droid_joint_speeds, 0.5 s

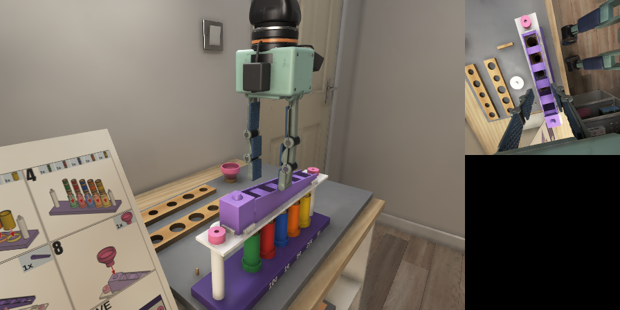R joints -11 10 2 119 0 50 -78, 411 84 187, 0 0 -100, -100 -1 0, 45. Torso joints 342. Base. Camera 193 414 345, 64 -70 -32, -74 -67 -1

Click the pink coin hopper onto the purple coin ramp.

[0.26, 0.36, -0.10, -0.52, 0.03, 0.15, -0.37, 0.48, 0.000, 0.000, 0.000, 0.000]
